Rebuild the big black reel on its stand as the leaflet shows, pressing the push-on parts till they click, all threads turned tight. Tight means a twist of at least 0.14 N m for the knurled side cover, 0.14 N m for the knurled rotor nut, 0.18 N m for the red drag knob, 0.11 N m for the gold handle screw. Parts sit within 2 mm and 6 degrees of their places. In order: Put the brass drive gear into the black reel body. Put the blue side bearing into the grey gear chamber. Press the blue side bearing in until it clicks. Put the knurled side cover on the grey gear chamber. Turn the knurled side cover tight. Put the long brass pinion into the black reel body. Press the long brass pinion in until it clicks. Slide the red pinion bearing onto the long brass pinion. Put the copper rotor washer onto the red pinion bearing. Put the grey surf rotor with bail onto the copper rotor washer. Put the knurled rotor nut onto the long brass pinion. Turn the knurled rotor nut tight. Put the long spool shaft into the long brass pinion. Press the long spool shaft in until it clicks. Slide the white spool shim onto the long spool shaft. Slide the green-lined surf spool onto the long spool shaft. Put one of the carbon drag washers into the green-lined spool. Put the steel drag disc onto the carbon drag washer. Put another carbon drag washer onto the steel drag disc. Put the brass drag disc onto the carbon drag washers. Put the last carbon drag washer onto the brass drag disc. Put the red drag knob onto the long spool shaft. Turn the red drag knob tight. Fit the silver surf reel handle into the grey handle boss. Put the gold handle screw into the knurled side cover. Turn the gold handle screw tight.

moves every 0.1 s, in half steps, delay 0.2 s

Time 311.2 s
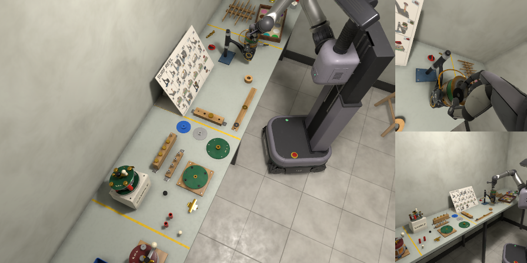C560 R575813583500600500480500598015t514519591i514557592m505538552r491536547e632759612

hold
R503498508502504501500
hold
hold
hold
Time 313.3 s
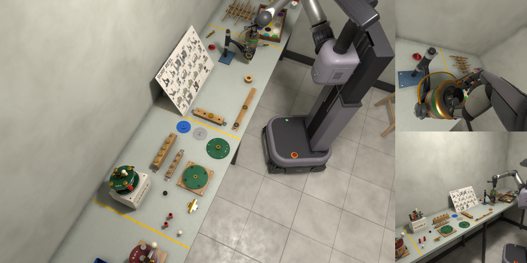C560 R576814592500600500491500600015t514519591i514557592m505538552r491536547e635761618

R501516498
R501510498
Rt499504498i501494498
Rt500501500i500498499
Rt500499500i500500499
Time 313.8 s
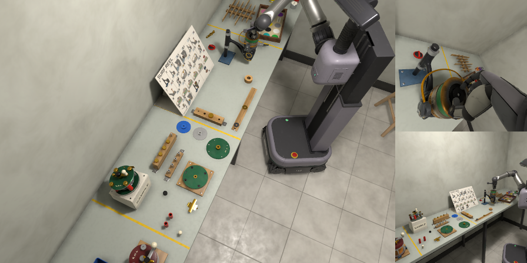C560 R576819592500600500491500600014t514520591i514557593m505538552r491537547e634762618

Rt500497500i500502499
Rt500496500i500504500
hold
Rt500497501
Rt500497501i499503501
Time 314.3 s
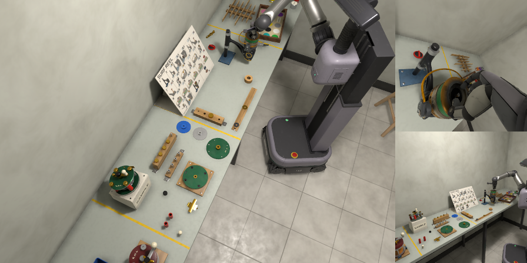C560 R576819592500600500491500600017t514518591i514558591m505538552r491537547e634762618

Rt500496501i499504501
hold
Rt500495501i499505501
hold
Rt500494501i499506501
hold
Rt500493501i499507501
R501492494t499489501i498512501m500499504r500498503
R499480488501498498500t499488500i498513500m500500505r500498505
